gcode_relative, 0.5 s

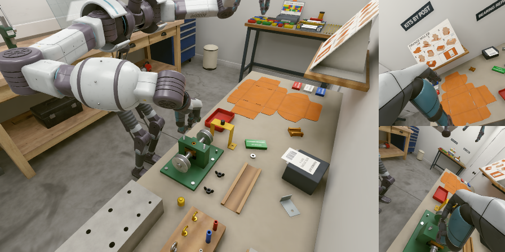R 622 -458 159, 0 1 -100, 19 98 1, 5, tips 24 40 133, 27 75 135, 9 56 79. L 658 164 462, 0 0 -100, -100 0 0, 119, tips 22 14 152, 30 -130 154, 6 -130 154. Base. Camera 876 -1007 656, -32 71 -63, 91 42 0

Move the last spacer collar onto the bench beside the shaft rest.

T1 G91 G1 X89.3 Y21.1 Z-0.6 A1.4 B-0.9 C-7.6 S0.0
T1 M100 (thumb) 0.6 2.0 -0.9
T1 M100 (index) 0.4 -2.3 -1.6
